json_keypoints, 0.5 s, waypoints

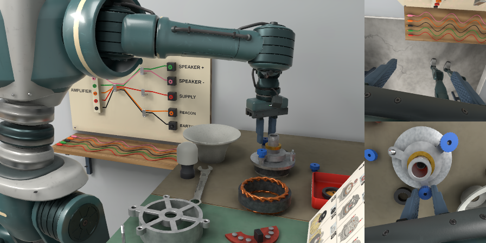R 481 -404 82, 0 -1 -100, -75 66 -1, 25. L 442 372 251, 0 0 -100, 0 -100 0, 110. Base. Camera -543 -737 481, 81 49 -31, 51 -86 -2
{"right": {"points": [480.5, -402.8, 202.0, 497.6, -418.3, 82.1, 463.9, -388.8, 81.8]}, "left": {"points": [442.4, 371.7, 370.8, 442.4, 306.7, 250.8, 442.3, 436.7, 250.8]}, "base": [0.0, 0.0, 0.000]}

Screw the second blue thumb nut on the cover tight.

{"right": {"points": [480.1, -403.2, 202.0, 510.3, -409.0, 82.2, 451.2, -398.3, 81.8]}, "left": {"points": [442.4, 371.8, 370.9, 442.4, 306.8, 250.9, 442.4, 436.8, 250.9]}, "base": [0.0, 0.1, 0.000]}
